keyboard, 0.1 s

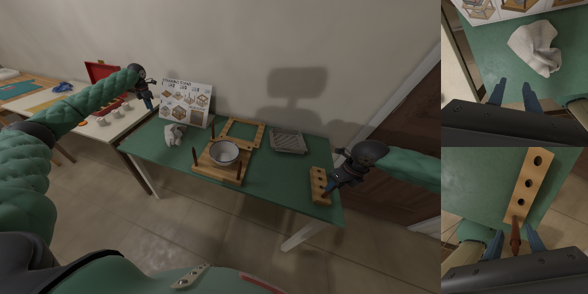R 470 554 311, 0 100 0, 97 0 26, 45. L -438 480 812, 0 100 0, 72 0 -69, 35. Base. Camera 682, 0 71 70, 100 0 0

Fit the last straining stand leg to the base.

R> f1
